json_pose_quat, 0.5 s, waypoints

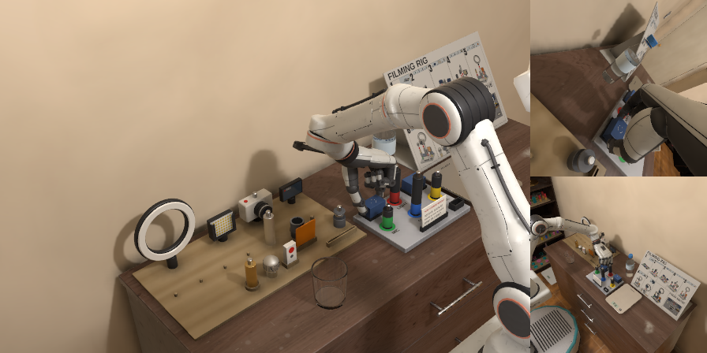R 626 -182 854, -20 -4 -98, 16 -99 1, 29, tips 20 34 176, 20 105 177, 9 64 89, -15 61 79, -31 59 72. Base. Camera -320 829 1862, 67 -49 -55, -62 -78 -7
{"arm": {"position": [0.626, -0.182, 0.854], "rotation": [0.011, 0.992, 0.079, -0.101], "gripper": 0.029, "thumb": [0.020, 0.034, 0.176], "index": [0.020, 0.105, 0.177], "middle": [0.009, 0.064, 0.089], "ring": [-0.015, 0.061, 0.079], "little": [-0.031, 0.059, 0.072]}, "base": [0.000, 0.000, 0.000]}

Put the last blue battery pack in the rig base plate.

{"arm": {"position": [0.626, -0.181, 0.835], "gripper": 0.014, "thumb": [0.026, 0.073, 0.163], "index": [0.027, 0.063, 0.164], "ring": [-0.014, 0.061, 0.079], "little": [-0.030, 0.059, 0.072]}}
